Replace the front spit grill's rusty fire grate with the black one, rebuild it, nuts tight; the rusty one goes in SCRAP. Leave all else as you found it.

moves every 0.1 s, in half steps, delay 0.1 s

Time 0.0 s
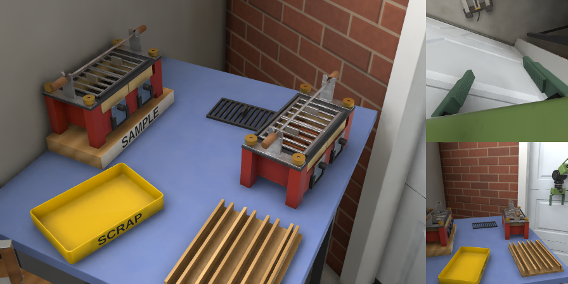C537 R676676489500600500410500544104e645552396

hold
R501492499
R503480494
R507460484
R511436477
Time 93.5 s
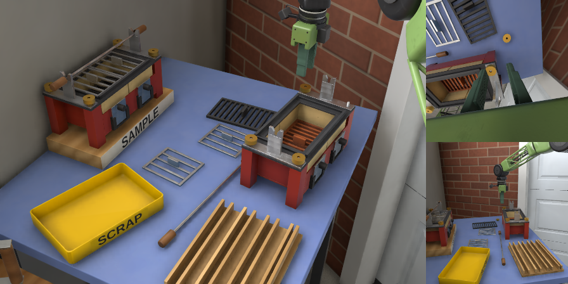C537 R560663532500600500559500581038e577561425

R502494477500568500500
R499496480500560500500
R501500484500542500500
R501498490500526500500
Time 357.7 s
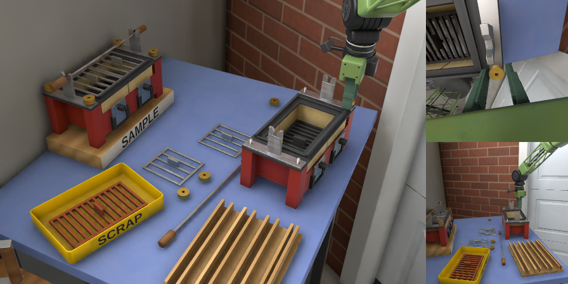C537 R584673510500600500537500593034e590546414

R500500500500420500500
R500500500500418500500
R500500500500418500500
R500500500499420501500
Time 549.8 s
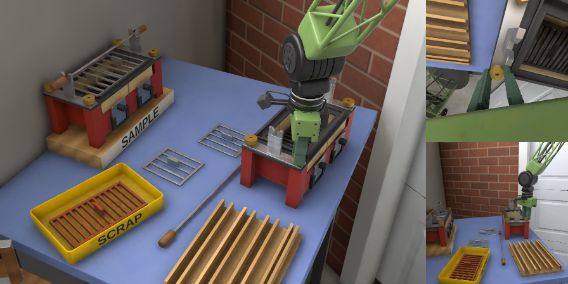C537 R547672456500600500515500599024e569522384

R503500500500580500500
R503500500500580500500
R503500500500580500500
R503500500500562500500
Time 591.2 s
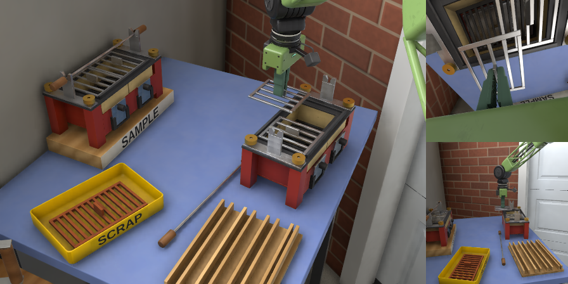C537 R541665507500600500444500417005e568544409

R572516482
R546522489
R521520495
R507512498
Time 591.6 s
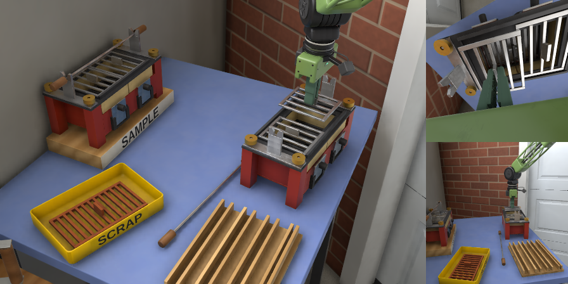C537 R559667502500600500443500418005e577540407

hold
hold
hold
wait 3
R499504499
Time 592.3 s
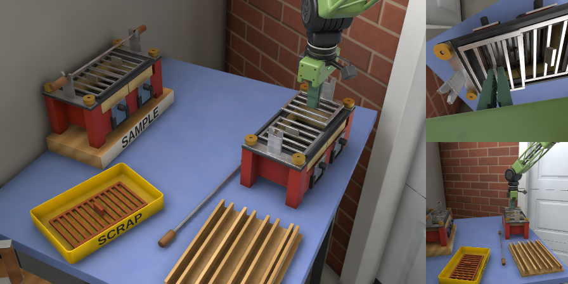C537 R561670502500600500443500418005e577541408

R499510499
R499516499
R500518500
R500516500
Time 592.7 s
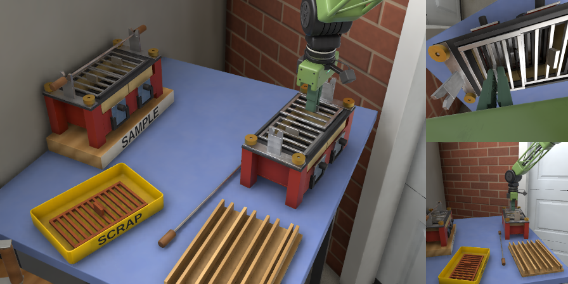C537 R560672502500600500443500418005e577542409

R500512500
R501506499
hold
R500500500
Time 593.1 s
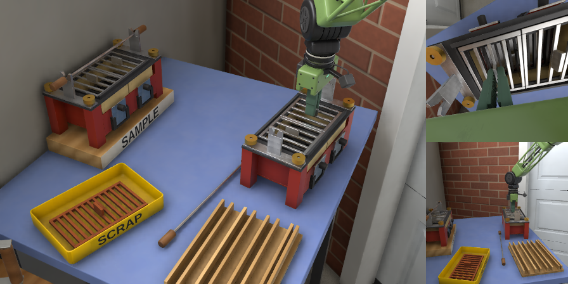C537 R560675501500600500443500418005e577543410

hold
R500502500500500500510
R500502500500500500509
hold
hold
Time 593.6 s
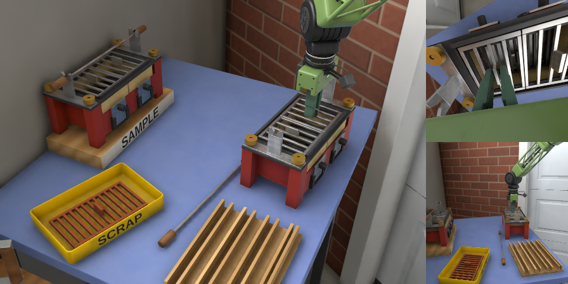C537 R560675501500600500443500418016e577543410

hold
hold
R500488500
R500474500500500500503
R497452497500508500500
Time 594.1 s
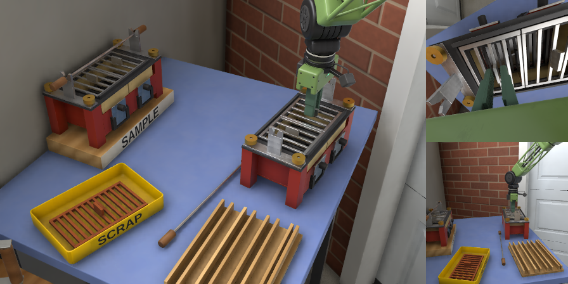C537 R560674502500600500443500418015e577543410

R488440492500518500509
R464440474500534500500
R439452459500546500505
R425464448500550500500
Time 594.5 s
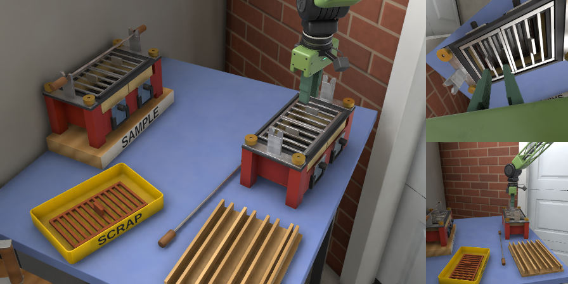C537 R555661498500600500429500430027e576537403

R421472444500548500506
R419476443500546500500
R419478446499546501505
R421478444499548501500
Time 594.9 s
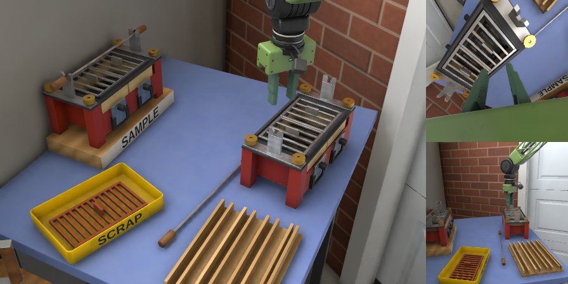C537 R537655485500600501408500460038e567530393

R421480444499548499504
R421490444500548500500
R424512447499548501500
R434542454499548501500
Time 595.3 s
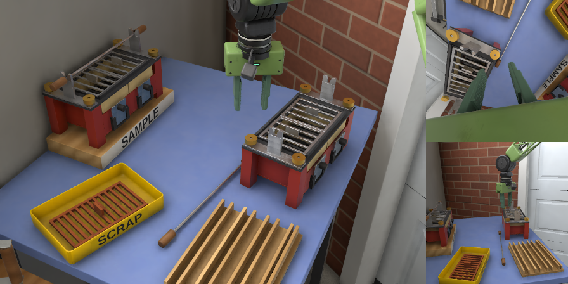C537 R522652474500600500400500492045e558525385

R442566462500548500500
R451582467500546500500
R458584471500546500500
R465580476500544500500
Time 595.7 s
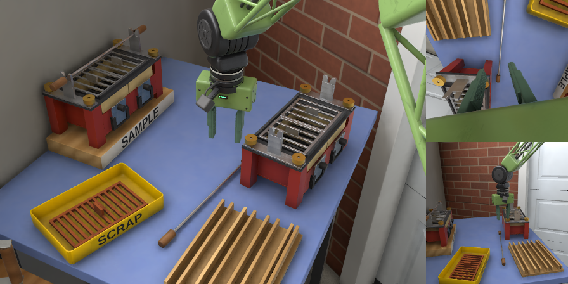C537 R509665465500600500404500528045e549529385

R473572480499538501500
R480552486500526503500
R488532492500516500500
R496512496
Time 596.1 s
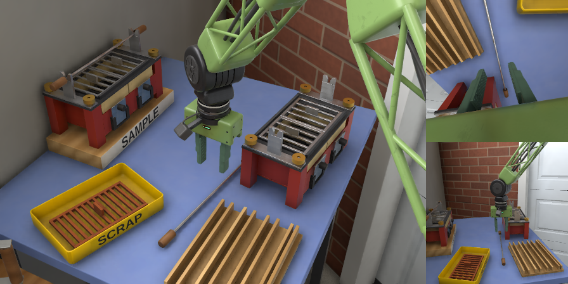C537 R502681461500600500416500555045e542535389

R499504499500502500500
hold
hold
hold
R501512501500500500487
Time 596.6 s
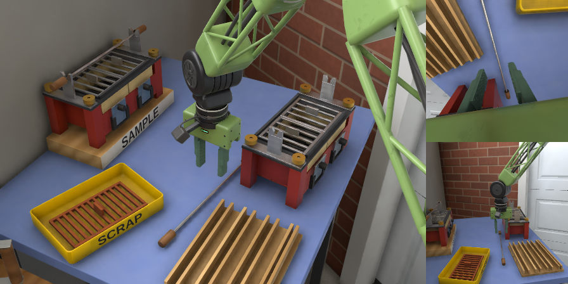C537 R502682460500600500417500556045e541536390

R501528501500498500471
R500552500
R501570499
R500576500
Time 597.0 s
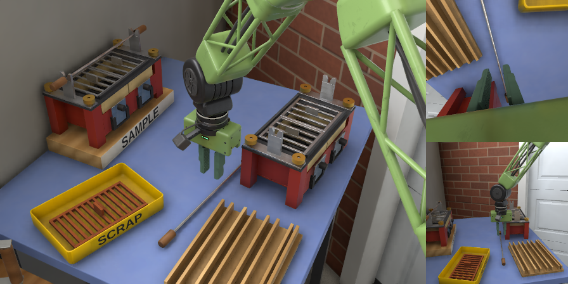C537 R502688460500600500417500556018e539539393

R500568500
R500548500
R500530500
R500512500
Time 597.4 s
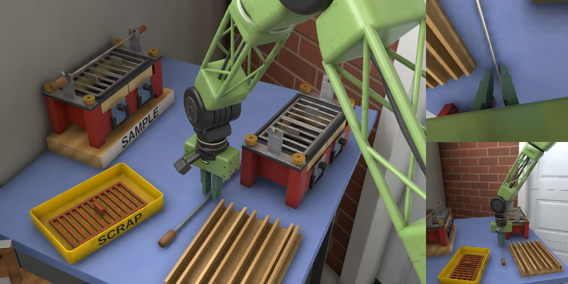C537 R502703460500600500417500556016e536547399

hold
hold
R500500500501500501484
hold
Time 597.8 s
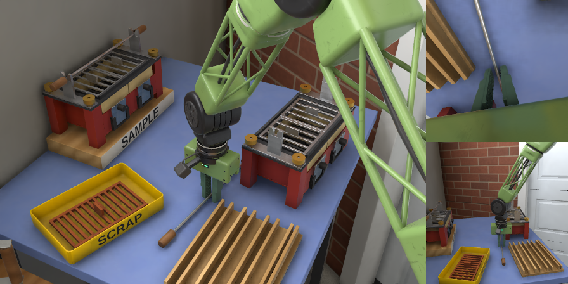C537 R502704460500600500417500556016e535548400

R500498500500500500500
hold
R500500500
hold
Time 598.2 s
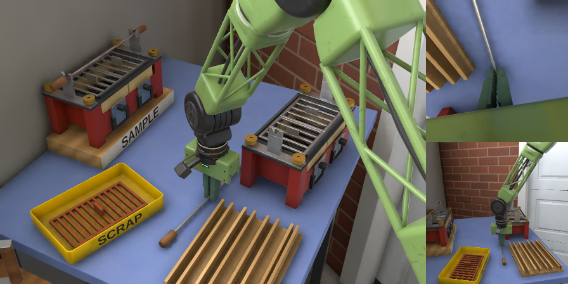C537 R502704460500600500417500556005e536548400

hold
hold
R500486500
R500468500
R500440500
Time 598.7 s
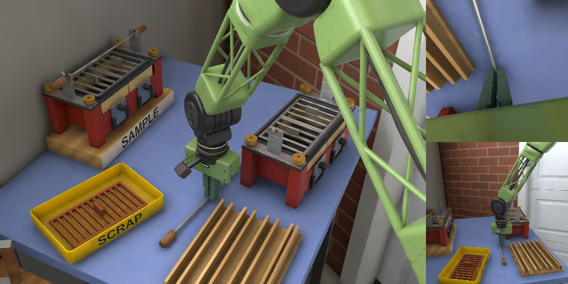C537 R502703460500600500417500556005e536548400

R500416500
R501400499
R503394500
R510394507
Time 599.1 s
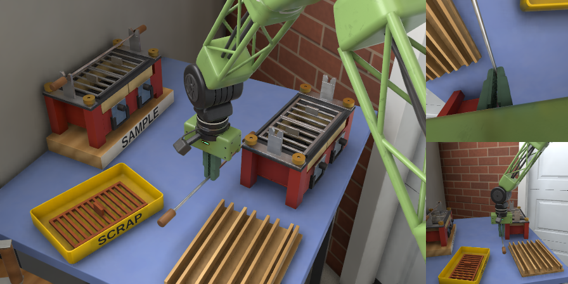C537 R502686460500600500417500556005e540538392

R524398515
R547418528
R566436541
R581450549
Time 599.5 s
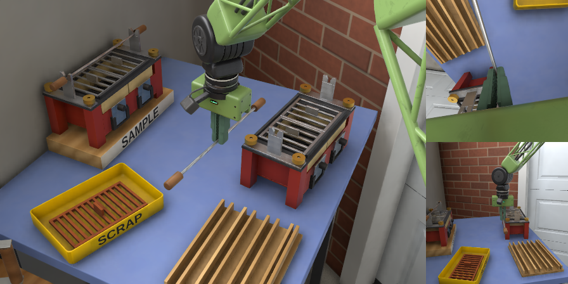C537 R508665464500600500417500556005e549528384

R585456553
R588470553
R589482554
R594490555
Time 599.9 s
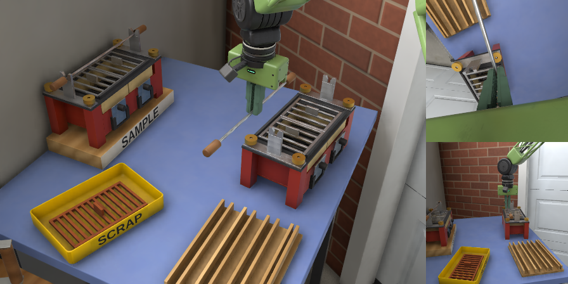C537 R524656474499600500417500556005e560526386

R591498555500502500500
R586506551
R578510546
R552514532
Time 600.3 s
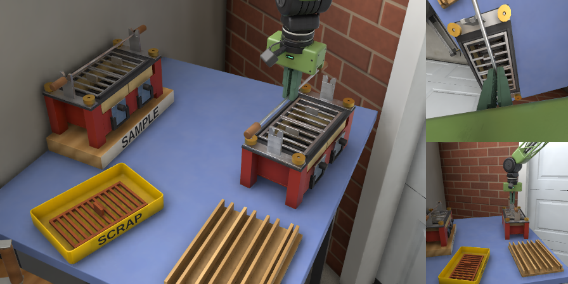C537 R544654486499600500417500556005e571529393

R526518516
R509514505
hold
hold
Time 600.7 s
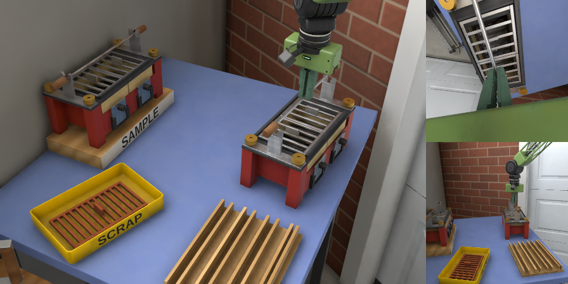C537 R554658492499600500417500556005e575531397

hold
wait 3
R500504500
R500512500
R500516500
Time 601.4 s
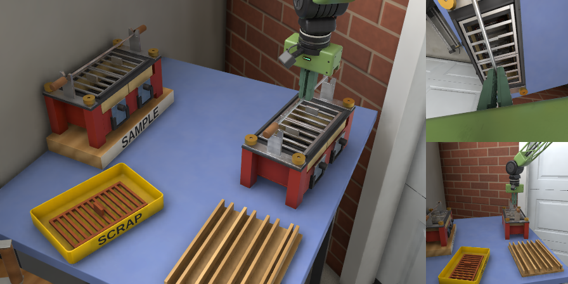C537 R554658491500600500417500556005e575531397

R500516497
R500518497
R500520500
R500518500
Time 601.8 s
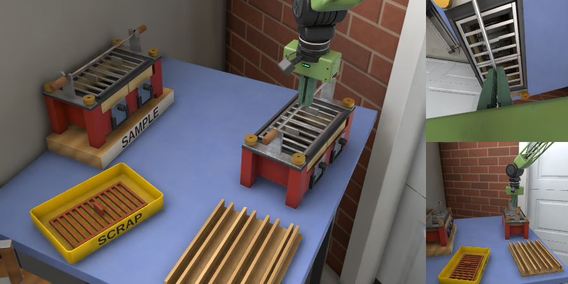C537 R554662491500600500417500556005e574532399

R500514500
R500508500
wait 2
R500506500499500499510
R500506500499500499509
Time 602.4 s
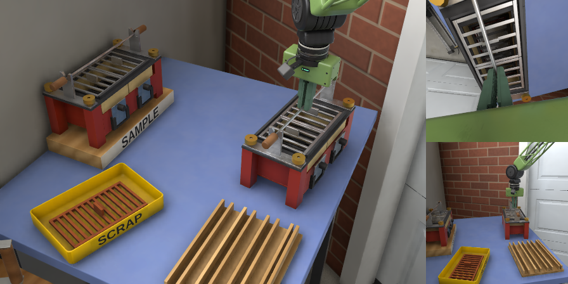C537 R554664491499600500417499556005e574533400

hold
hold
R500498500
hold
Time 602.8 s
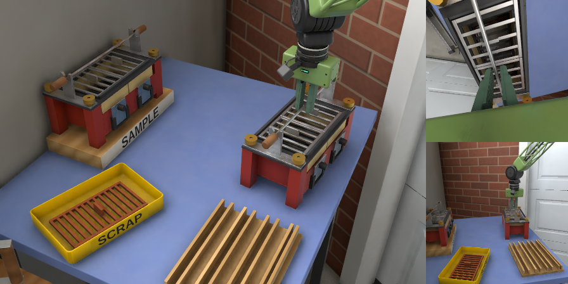C537 R554665491500600499417500556015e574534400

hold
R500488500
R500474500500500500527
R501452499
R501436496500500500540
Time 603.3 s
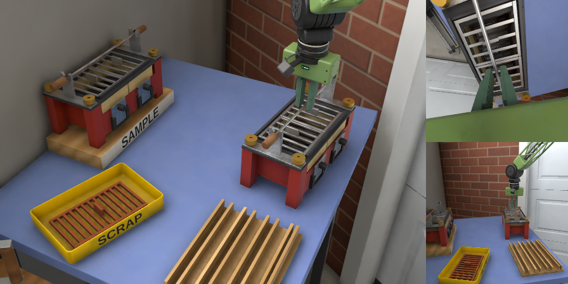C537 R554662491500600500417500556017e574533399

R504422482500500500540
R508418466500500500540
R511426447500500500534
R514438433500500500530
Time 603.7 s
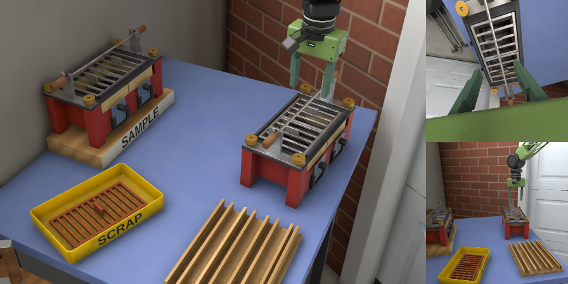C537 R555646487500600500417500556071e576525390

R515450432
R515460437500500500505
R510474454
R505484474
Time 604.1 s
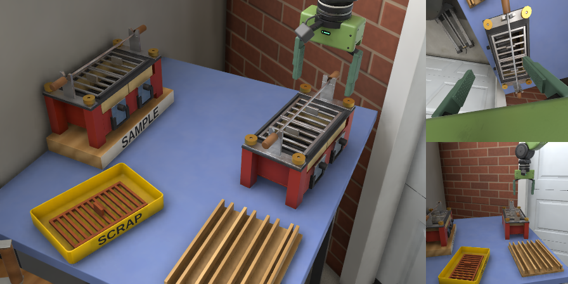C537 R558635473500600500417500556104e579514375

R501494490
hold
hold
hold
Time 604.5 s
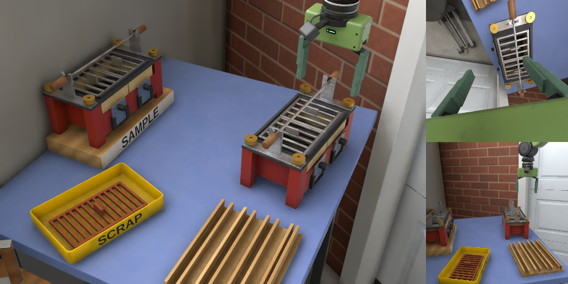C537 R558632469500600500417500556104e580512371

hold
hold
hold
hold
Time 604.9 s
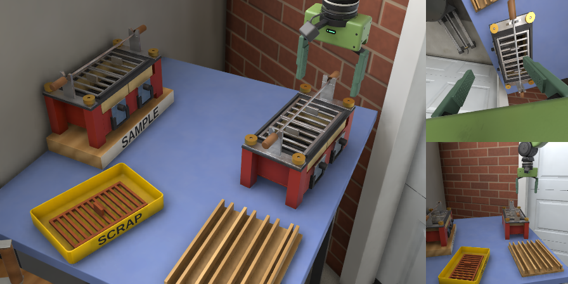C537 R558633469500600500417500556104e580512371

hold
hold
hold
hold
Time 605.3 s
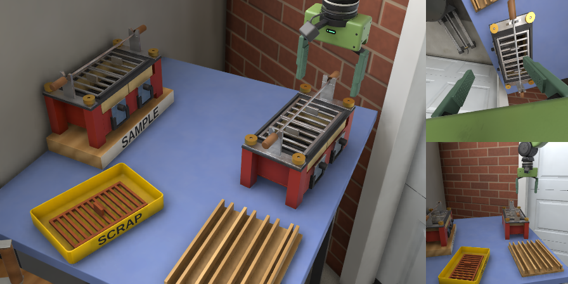C537 R558633469500600500417500556104e580512371

done
